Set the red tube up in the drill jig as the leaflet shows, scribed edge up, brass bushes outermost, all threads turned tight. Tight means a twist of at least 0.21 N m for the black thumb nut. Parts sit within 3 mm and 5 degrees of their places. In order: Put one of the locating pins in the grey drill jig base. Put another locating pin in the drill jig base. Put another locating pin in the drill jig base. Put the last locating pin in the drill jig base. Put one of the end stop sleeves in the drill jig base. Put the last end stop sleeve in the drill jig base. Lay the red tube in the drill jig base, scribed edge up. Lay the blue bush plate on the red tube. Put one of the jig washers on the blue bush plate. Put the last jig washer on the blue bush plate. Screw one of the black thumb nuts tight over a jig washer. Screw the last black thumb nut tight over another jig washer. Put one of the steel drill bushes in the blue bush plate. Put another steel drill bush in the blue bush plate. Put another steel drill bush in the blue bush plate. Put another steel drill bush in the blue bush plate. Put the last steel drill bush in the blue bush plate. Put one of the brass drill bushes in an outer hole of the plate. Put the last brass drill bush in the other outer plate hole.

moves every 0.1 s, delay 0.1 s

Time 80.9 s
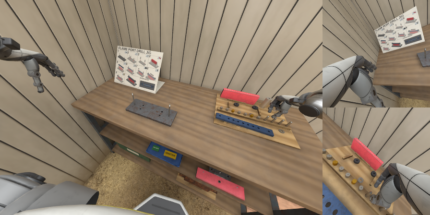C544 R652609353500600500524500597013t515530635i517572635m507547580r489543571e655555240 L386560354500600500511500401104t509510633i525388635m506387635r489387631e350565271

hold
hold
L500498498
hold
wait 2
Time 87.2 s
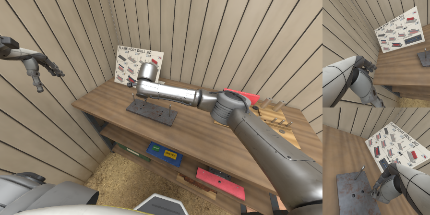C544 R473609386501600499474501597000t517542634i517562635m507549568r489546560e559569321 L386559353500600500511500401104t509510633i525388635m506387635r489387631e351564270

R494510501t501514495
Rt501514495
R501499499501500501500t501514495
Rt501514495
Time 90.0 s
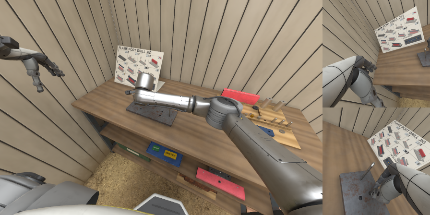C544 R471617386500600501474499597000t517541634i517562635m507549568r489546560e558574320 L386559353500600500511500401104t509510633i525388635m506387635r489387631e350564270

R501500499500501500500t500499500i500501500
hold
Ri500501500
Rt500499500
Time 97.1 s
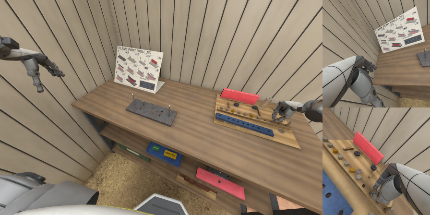C544 R660616350500600500515500599000t517540634i517560635m507548577r489544568e655556237 L386559353500600500511500401104t509510633i525388635m506387635r489387631e350564271

R500491499t501514495m500500497r500500497
R499486499t501514495m500500497r500500497
R498482499t501514496m500500497r500501497
R494476500t501514496m500500497r500501497
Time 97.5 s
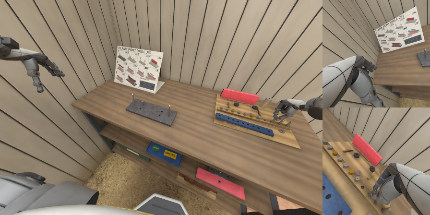C544 R659611350500600500516500599000t517540634i517560636m507548573r489544564e655554236 L386559353500600500511500401104t509510633i525388635m506387635r489387631e350565271

R486472501t501514495m500500497r500501497e500487503 Le500500501
R471472503500499500500t501514495m500500497r500501498
R456476505500497500500t501514495m500500497r500501498
R448484507500496500500t501514495m500501497r500501499
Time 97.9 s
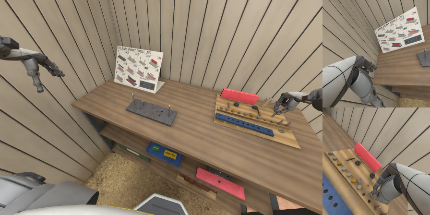C544 R648600352500600500514500599000t517540634i517560636m507548570r489545561e655550238 L386559353500600500511500401104t509510633i525388635m506387635r489387631e350565271

R445491508500497500500t501514495r500501499
R443497508500496501500t501514495
R443498507500496501500t501514495
R444499507500496500500t501514495
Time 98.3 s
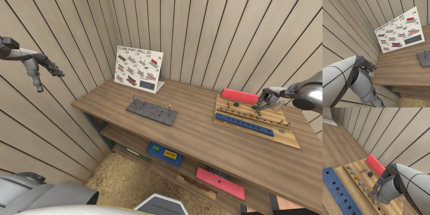C544 R624598355500600500509500600000t517540634i517560636m507549568r489546560e654554246 L386559353500600500511500401104t509510633i525388635m506387635r489387631e350565271

R444499508500495500500t501514495e492512530
R443500508500495501500t501513495e490510533
R443499507500495501500t501513495
R444500507500495500500t500514495
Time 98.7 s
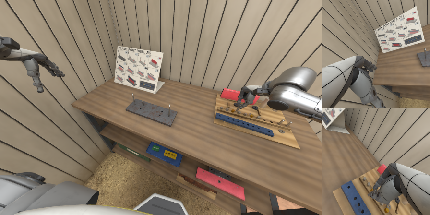C544 R600598359500600500502500600000t517540634i517560636m507549568r489546560e650559259 L386560353500600500511500401104t509510633i525388635m506387635r489387631e350565271

R444500507500494500500t500514496
R444500507500494501500t500514496
R444499507500494501500t500514496
R444499507500495500500t500514495
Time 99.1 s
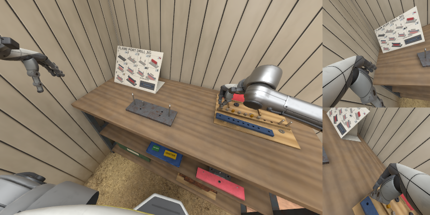C544 R576599362500600500493500600000t517540634i517560636m507549568r489546560e641564276 L386559353500600500511500401104t509510633i525388635m506387635r489387631e350565271

R443499507500495500500t500514495
R444500507500494500500t500514495e470504538
R444500507501494501500t500514495
R445499507501495501500t500514495
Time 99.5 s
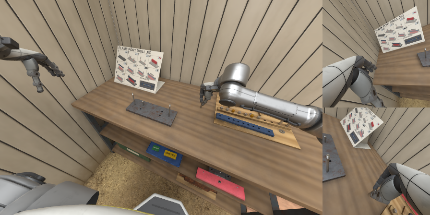C544 R552599366500600500485500599000t517540634i517560636m507549568r489546560e629566292 L386559353500600500511500401104t509510633i525388635m506387635r489387631e350565271

R445499507500495500500t500514495
R444499507500495500500t500514495
R444500507501495501500t500514495
R444499506501495501500t500514495e458499527
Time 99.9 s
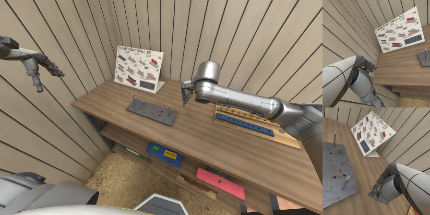C544 R527599370500600499478501598000t517540634i517560636m507549568r489546560e612568306 L386559353500600500511500401104t509510633i525388635m506387635r489387631e350565270

R445498506501495501500t500514495
R445499507501495500500t500514495
R445500507501496500500t500514495
R444500507501496501500t500514495
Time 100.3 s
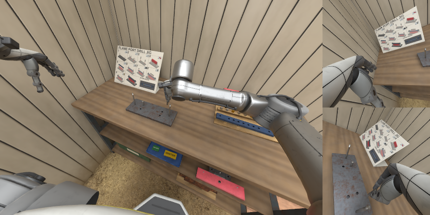C544 R503599373501600500472501596000t517540634i517560636m507549568r489546560e592567316 L386559353500600500511500401104t509510633i525388635m506387635r489387631e350565270

R444500507501496501500t500514495
R445503507501497501500t500514495e450496512
R447507507501497501500t500514495
R451514506t500514495
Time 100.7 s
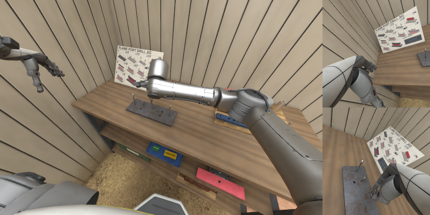C544 R480601377500600499467501594000t517540634i517560636m507549568r489546560e571565321 L386559353500600500511500401104t509510633i525388635m506387635r489387631e350564270

R458521505501499501500t500513495
R473523503t500513495
R488521502t500514495
R498513500t500514496
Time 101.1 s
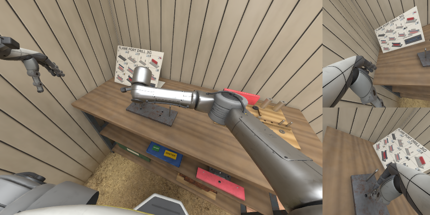C544 R467610378500600499466501594000t517540634i517560636m507549568r489546560e559570321 L386560353500600500511500401104t509510633i525388635m506387635r489387631e351564270

Rt500514496
R501499499t499514495
Rt499514495
Rt499514495
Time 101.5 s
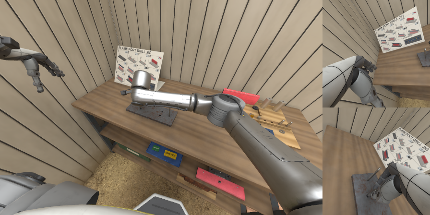C544 R466612379500600500466500594000t517540634i517560636m507549568r489546560e559571321 L386559353500600500511500401104t509510633i525388635m506387635r489387631e350564270

Rt499514495
R502499499t499514495
Rt499514495
R502498498t499514495
Rt499514495
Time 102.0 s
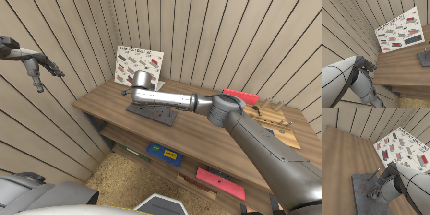C544 R467612379500600500466500594000t517540634i517560636m507549568r489546560e559571321 L386559353500600500511500401104t509510633i525388635m506387635r489387631e350564270

Rt499514495
R501499499t499513495
Rt499513495
Rt499514495
